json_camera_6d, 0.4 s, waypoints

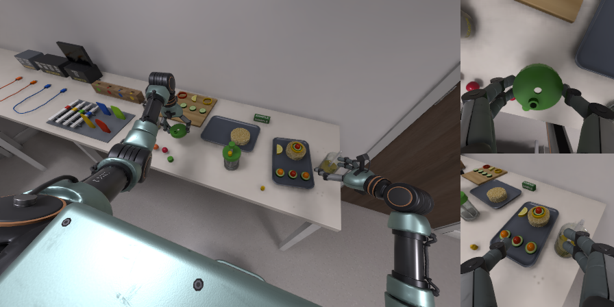R 362 47 642, -27 -27 92, 94 -27 20, 83, tips 0 -51 146, 12 50 147, -12 50 147. L -241 -111 819, 0 60 80, 100 7 -5, 68, tips 0 44 145, 12 -41 146, -12 -40 147. Base. Head 20 53. Camera 684, 1 -60 -80
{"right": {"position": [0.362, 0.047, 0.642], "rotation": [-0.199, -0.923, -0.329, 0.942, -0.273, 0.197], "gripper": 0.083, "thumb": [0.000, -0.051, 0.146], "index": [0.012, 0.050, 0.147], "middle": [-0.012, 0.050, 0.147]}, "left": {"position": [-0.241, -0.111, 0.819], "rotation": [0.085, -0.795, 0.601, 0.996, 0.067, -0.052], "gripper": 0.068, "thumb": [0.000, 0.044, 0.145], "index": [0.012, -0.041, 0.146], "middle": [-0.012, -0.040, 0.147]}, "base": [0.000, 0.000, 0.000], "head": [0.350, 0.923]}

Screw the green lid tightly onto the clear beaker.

{"right": {"position": [0.368, 0.049, 0.643], "rotation": [-0.195, -0.923, -0.331, 0.942, -0.270, 0.201], "gripper": 0.084, "thumb": [0.000, -0.050, 0.145], "index": [0.012, 0.050, 0.147], "middle": [-0.012, 0.050, 0.147]}, "left": {"position": [-0.235, -0.112, 0.816], "rotation": [0.085, -0.795, 0.601, 0.996, 0.071, -0.046], "gripper": 0.053, "thumb": [0.000, 0.009, 0.136], "index": [0.012, -0.013, 0.140], "middle": [-0.012, -0.013, 0.141]}, "base": [0.008, -0.089, -0.065], "head": [0.351, 0.923]}
